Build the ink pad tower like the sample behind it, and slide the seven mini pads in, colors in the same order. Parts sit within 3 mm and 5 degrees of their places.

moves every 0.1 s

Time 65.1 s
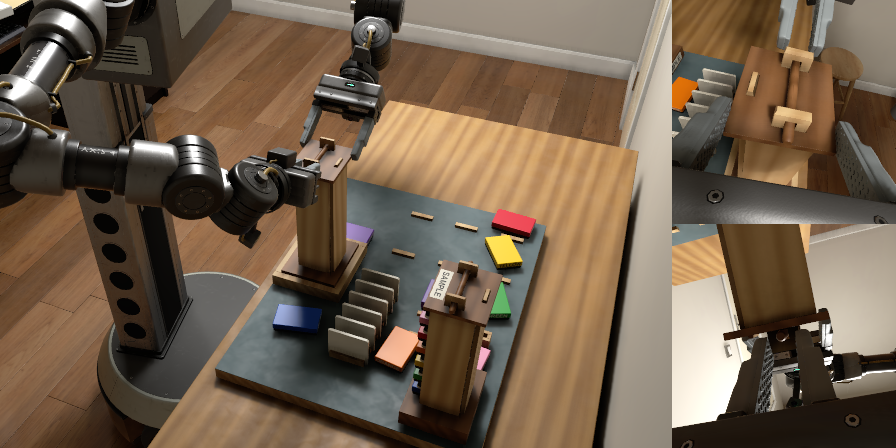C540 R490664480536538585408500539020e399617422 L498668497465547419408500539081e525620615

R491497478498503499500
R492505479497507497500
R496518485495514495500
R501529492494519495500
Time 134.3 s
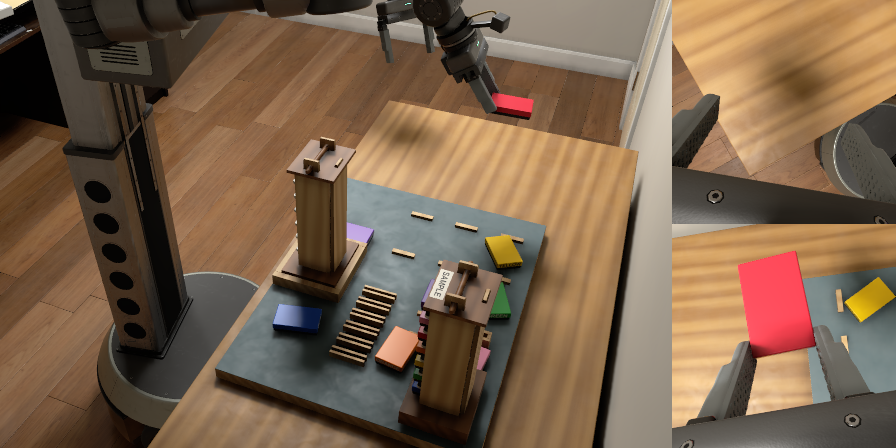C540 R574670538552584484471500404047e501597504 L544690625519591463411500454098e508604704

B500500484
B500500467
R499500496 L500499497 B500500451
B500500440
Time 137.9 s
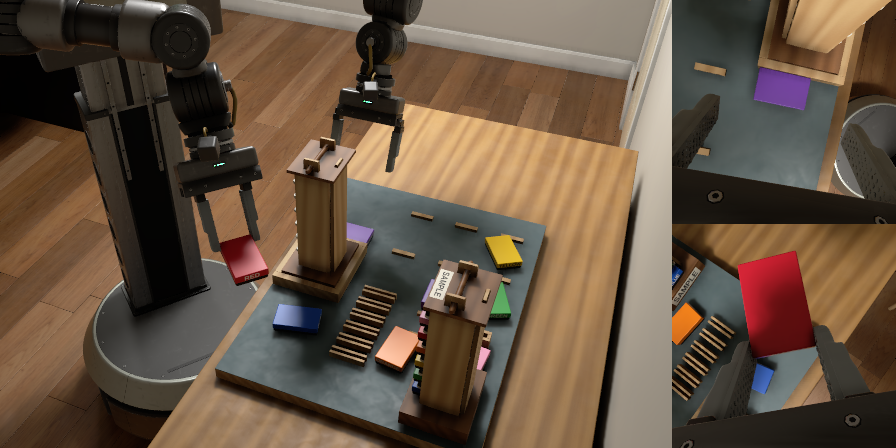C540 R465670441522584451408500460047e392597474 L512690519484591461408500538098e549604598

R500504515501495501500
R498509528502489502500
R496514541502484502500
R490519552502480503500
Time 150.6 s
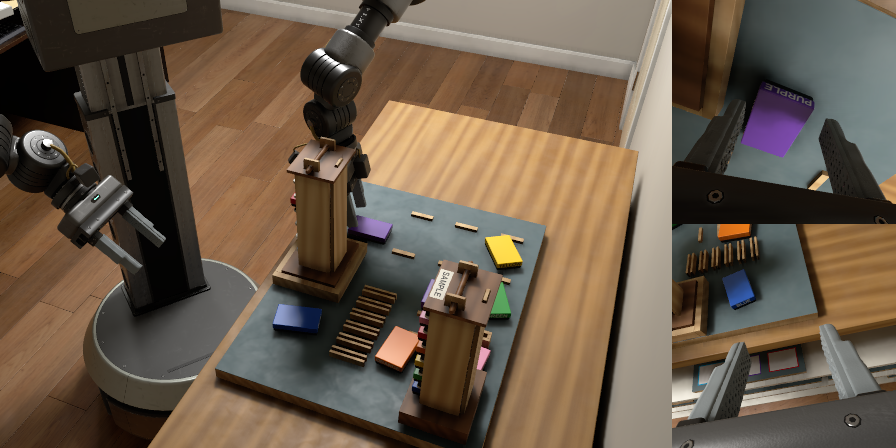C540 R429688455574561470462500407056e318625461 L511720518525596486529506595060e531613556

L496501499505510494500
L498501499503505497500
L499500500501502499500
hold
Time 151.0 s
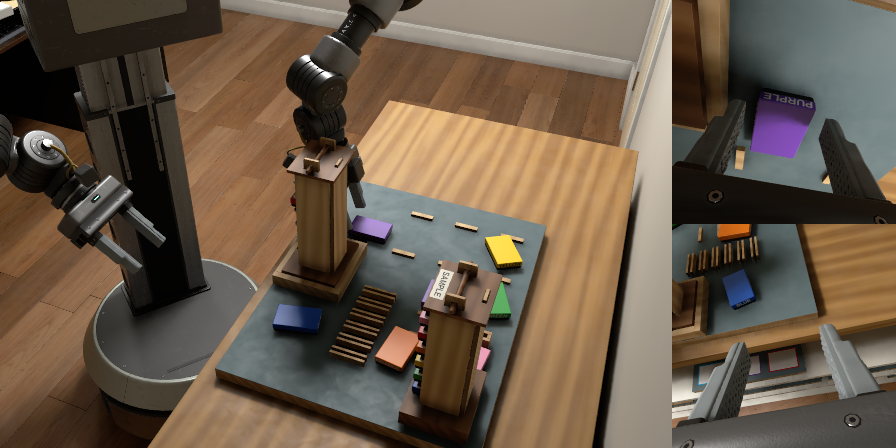C540 R429688455574561470462500407056e318625461 L510720518529595489539499592060e527613551

L500500500
hold
L500501500
L501506501
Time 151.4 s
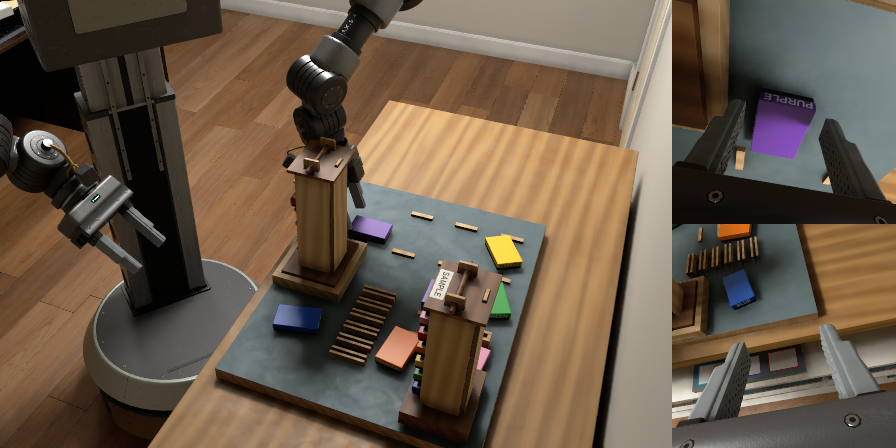C540 R429688455574561470462500407056e318625461 L510721518529595488539500592060e527613552

L501512501500499501500
L501516501
L500515501
L500509500499500500500
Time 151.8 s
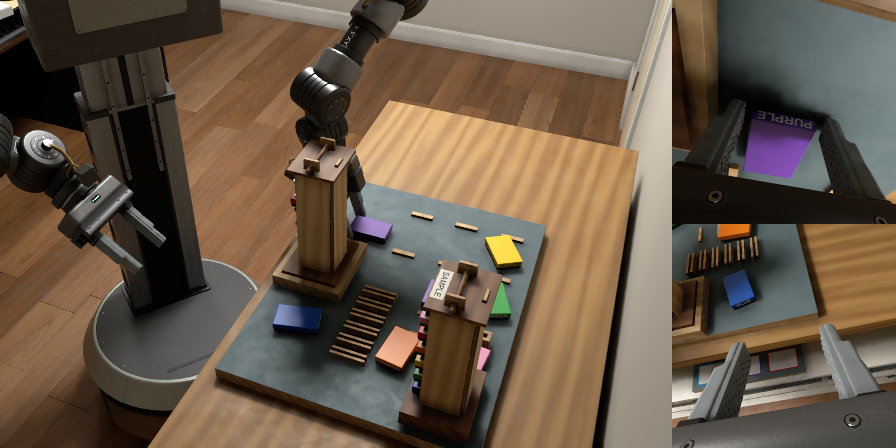C540 R429688455573561470462500407056e318625461 L510727518528595489538500593060e527618552

L499503500499500500482
hold
hold
hold
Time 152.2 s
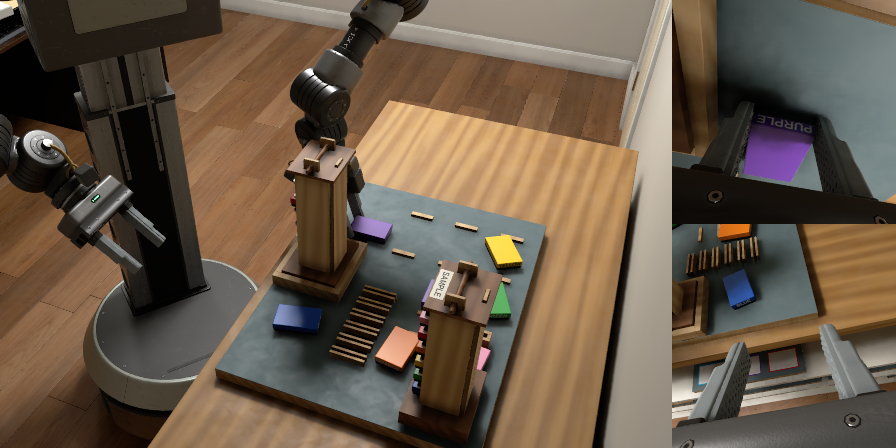C540 R429688455574561470462500407056e318625461 L510727518528595488538501593047e527618552

hold
hold
L500499500500500500493
L500494500500500500504
L500488500
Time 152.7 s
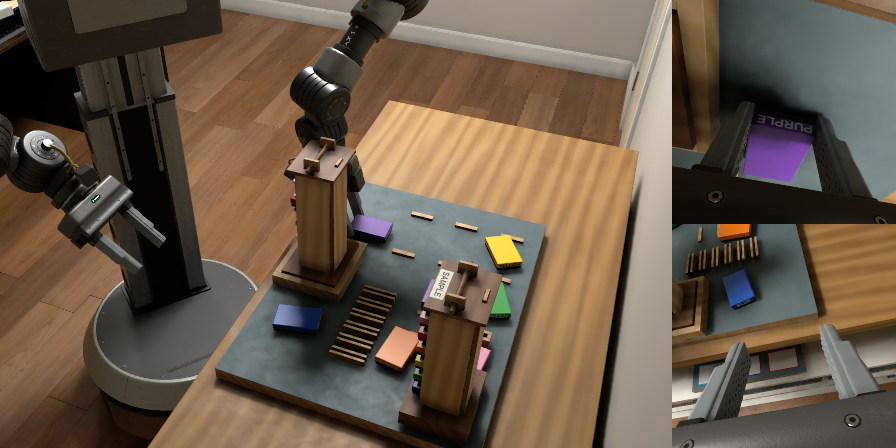C540 R429688455573561470462500407056e318625461 L510725518528595488538501593047e527618552

L497479501
L493471502
L481464504499500500500
L469459505499499500500
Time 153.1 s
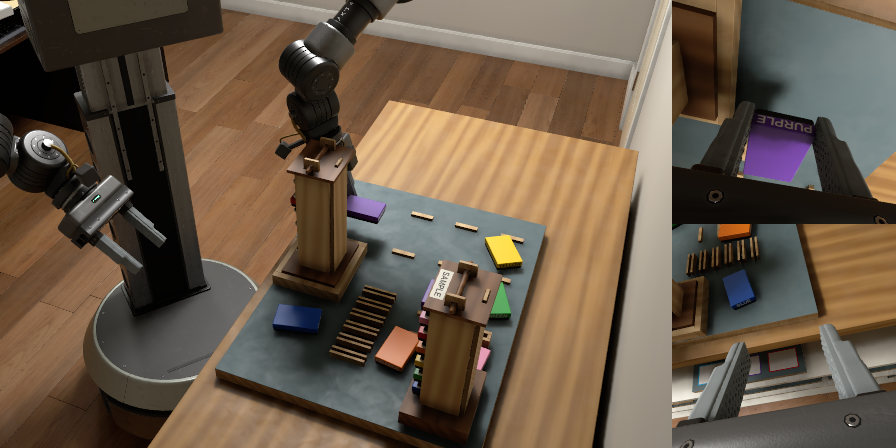C540 R429688455573561470462500407056e318625461 L505713519528595487538502593047e527610552

L460458506499499499500
L455458505498499499500e469465475
L452458504e456454472
L451459501e450451474
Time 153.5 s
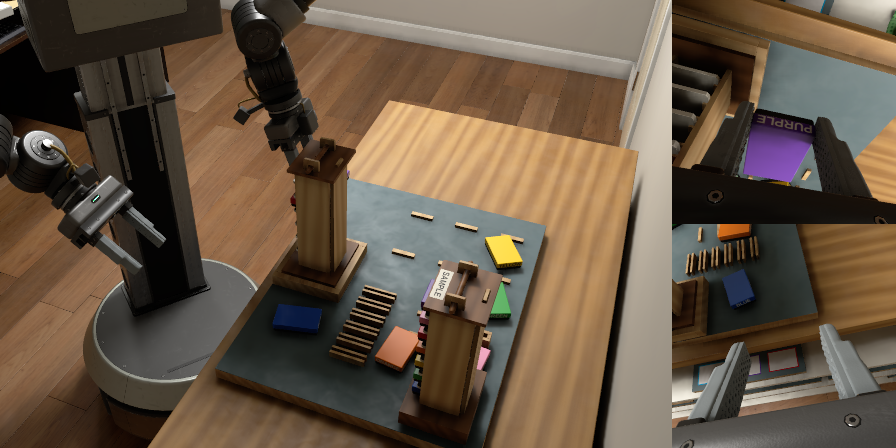C540 R429688455573561470462500407056e318625461 L486695521529594485537504593047e515594542

L451460496e450456479
L453463489501500500500e453462485
L463468480502501500500e458461493
L474473471503501500500e468468498
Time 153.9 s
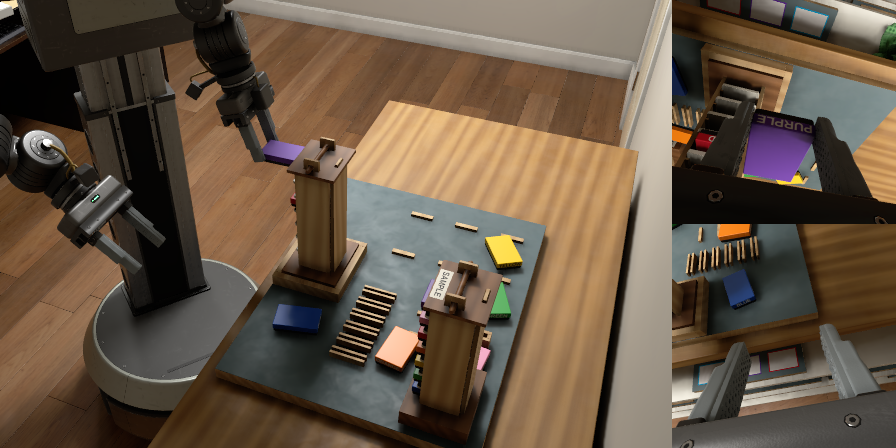C540 R429688455574561470462500407056e318625461 L469680515529595486537502593047e495577536

L487479466503501501500e483482501
L497484466
L503489473500501500500
L504492483500501500500
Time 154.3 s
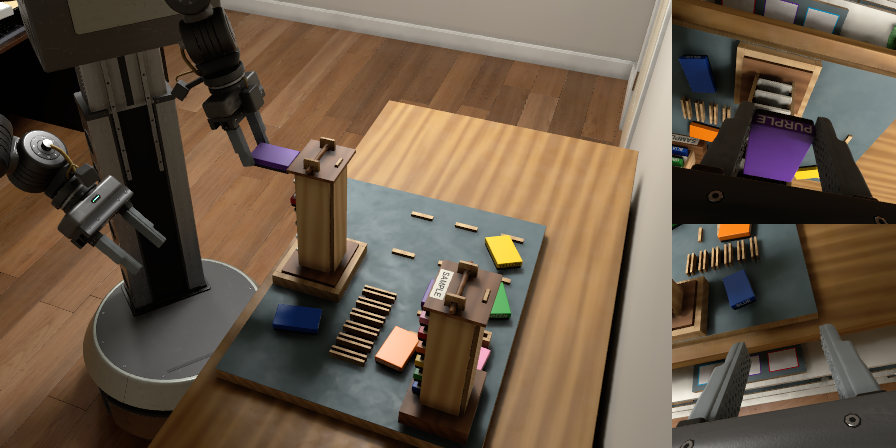C540 R429688455573561470462500407056e318625461 L467674503529595489538500592047e489572536

L502496493
hold
hold
hold
hold
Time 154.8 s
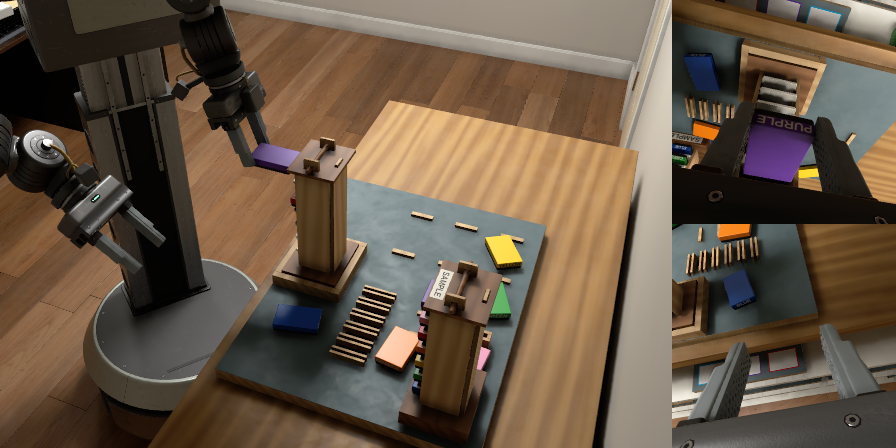C540 R429688455574561470462500407056e318625461 L468674502528595489538500592047e490572536

L503500499
L505501498
L507501498
L508500498
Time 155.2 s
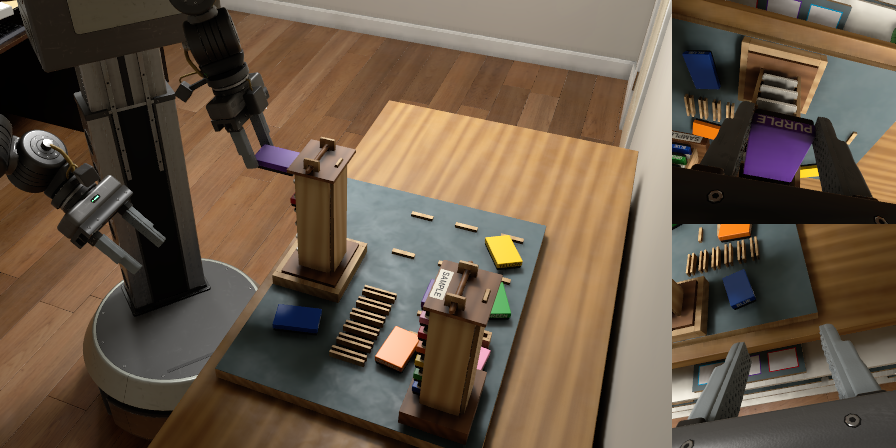C540 R429688455574561470462500407056e318625461 L469674501528595489538500592047e491572536

L509499497
L511500495
L516500493
L521500491
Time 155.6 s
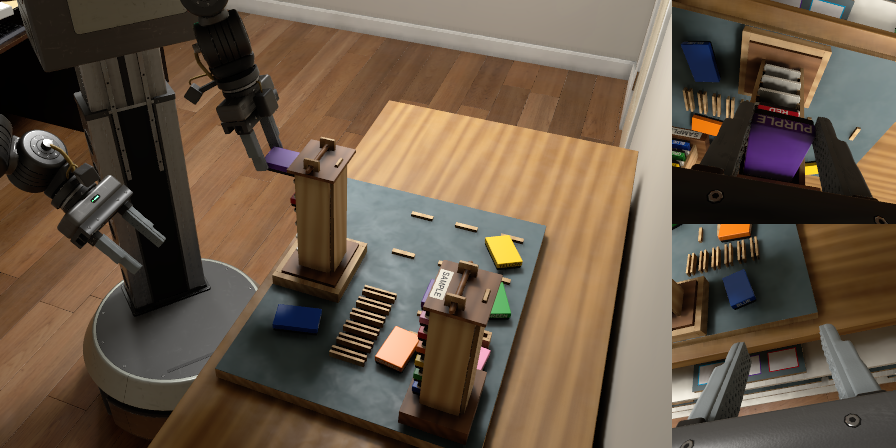C540 R429688455574561470462500407056e318625461 L474674499528595489538499592047e494572538

L524499490
L524500491
L519501493
L512503496
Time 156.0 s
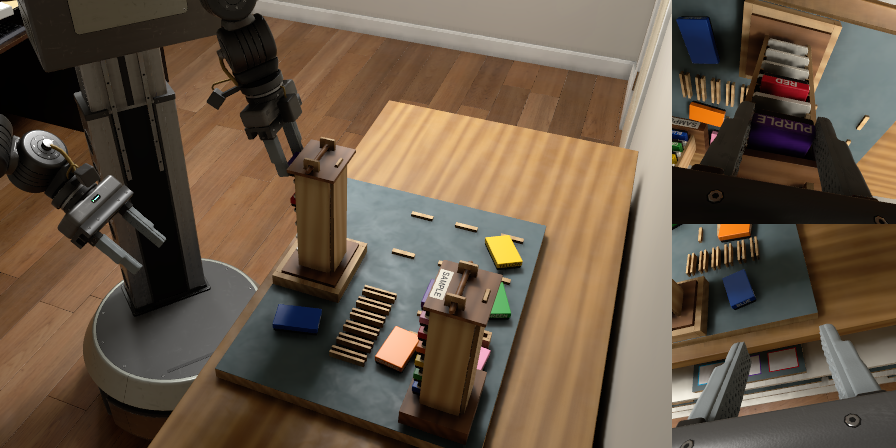C540 R429688455573561470462500407056e318625461 L484674496528595489538500592047e499574540

L505503498
L501503499
hold
hold
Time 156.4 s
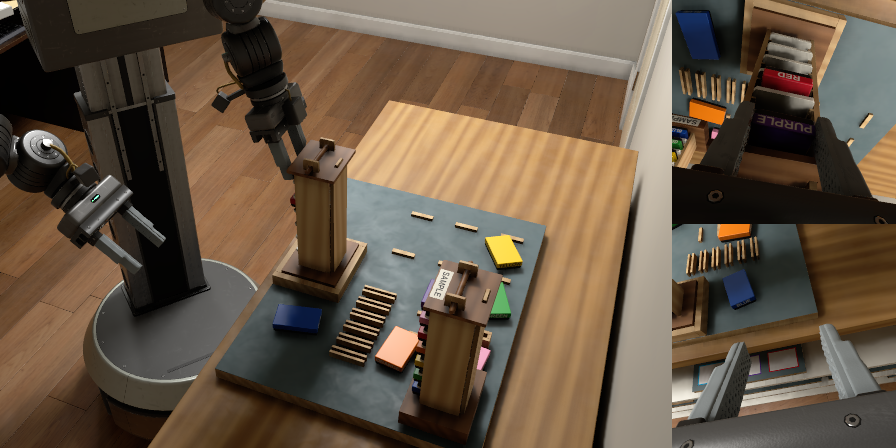C540 R429688455574561470462500407056e318625461 L485675495529595488538500592047e499574540

hold
L500501501500500500510
L500501501501500500509
hold
hold
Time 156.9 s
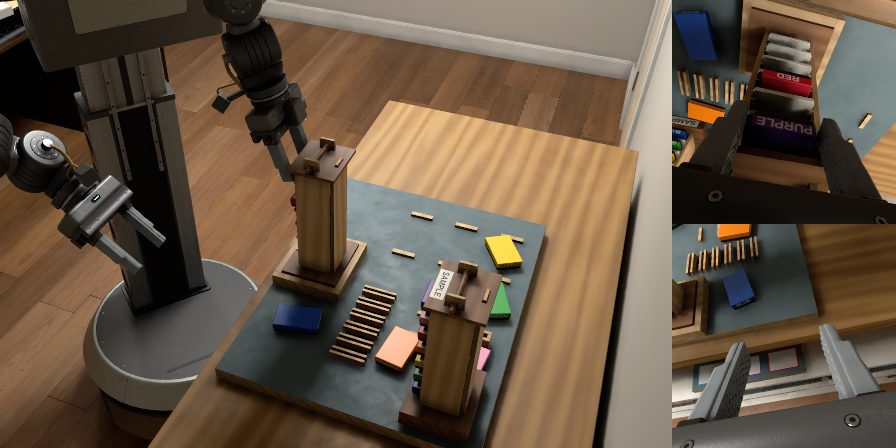C540 R429688455573561470462500407056e318625461 L485675495529595489538499592056e499575539

L498497501
L494492502
L491484506499498501500
L491475510498494502500
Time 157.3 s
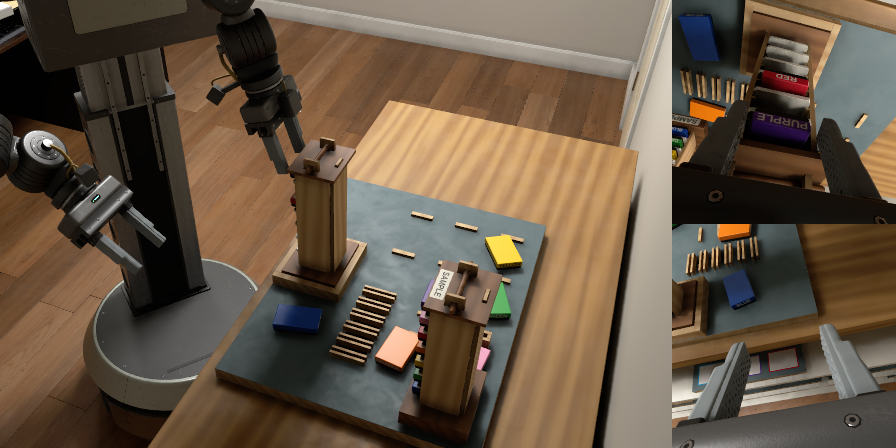C540 R429688455574561470462500407056e318625461 L482671496528595489536500593056e499572540

L503468513496488504500
L523466513494481506500
L541473510492476509500e539488539
L554484504490474510500e544499540
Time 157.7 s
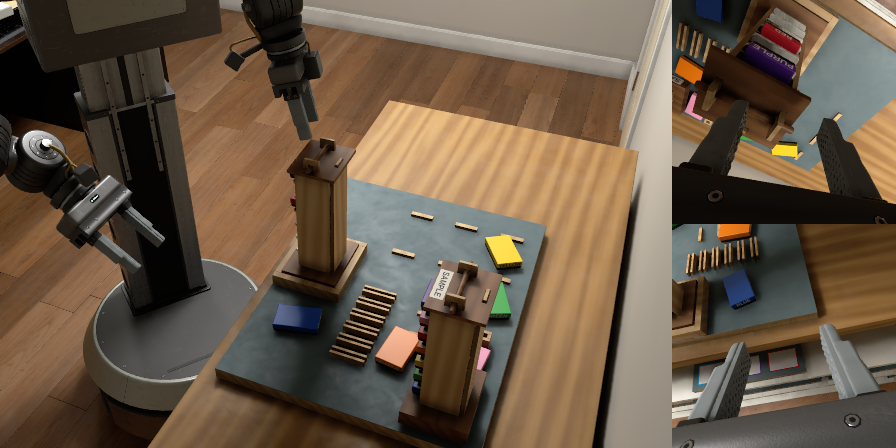C540 R429688455574561470462500407056e318625461 L493658501522597486508512599056e509565552

L559497497490474510500e544511535
L559508492490474510500e540520529
L558516489489474509503
L556523489489475509500
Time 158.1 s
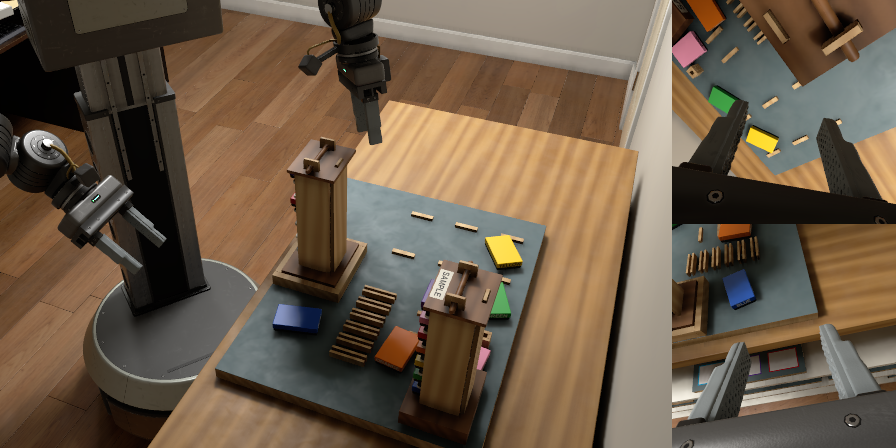C540 R429688455573561470462500407056e318625461 L518662497515597479469525592056e525572565

L556528489489475509500
L555532489490475509500
L552536490490475510500
L550539491490475510500
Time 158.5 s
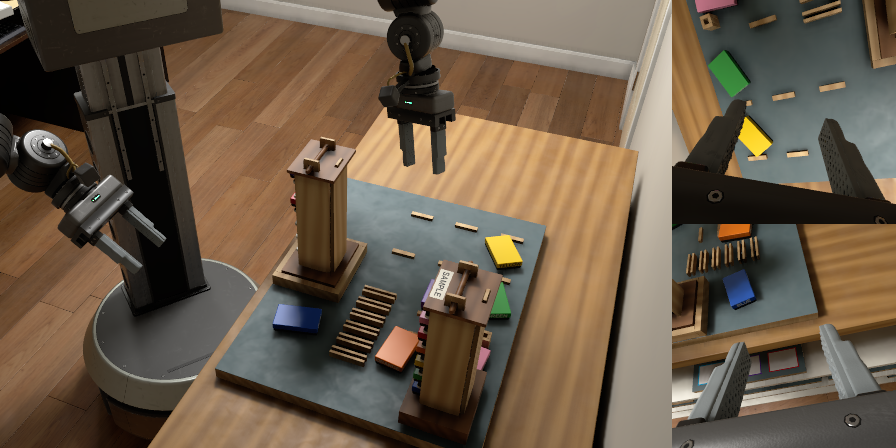C540 R429688455573561470462500407056e318625461 L540676493510595470435529570059e536587571

L547541494491475510500
L545543496492474511500
L543545499492474511500
L542546501493474511500
